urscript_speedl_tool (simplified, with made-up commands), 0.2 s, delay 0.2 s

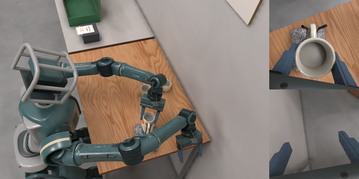R 324 1166 501, 19 83 -52, -94 -1 -35, 86. L 130 1128 671, -13 89 -43, -96 0 29, 57. Base. Camera 1317, 4 80 60, 100 -6 0

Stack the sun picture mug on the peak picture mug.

right: speedl(in_tool([0.000, 0.000, 0.000, 0.00, 0.00, 0.00]), a=5)
right: rq_move(55)
left: speedl(in_tool([0.000, 0.000, 0.000, 0.00, 0.00, 0.00]), a=5)
left: rq_move(55)
set_base([0.000, 0.000, 0.00])
